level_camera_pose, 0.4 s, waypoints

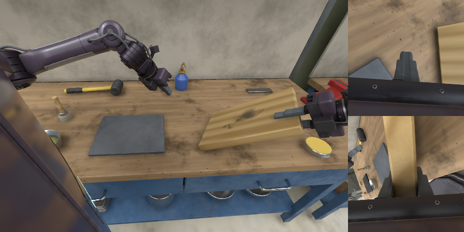R 323 313 358, -61 63 48, 58 77 -27, 30. L -16 348 566, 51 80 31, 79 -29 -54, 0. Camera 502, 1 64 77, 100 -2 0
R581578339439563548558577473030 L496587392551580531579471446000

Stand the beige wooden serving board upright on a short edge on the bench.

R568565346460582540576554465000 L496587391551580531579471446000
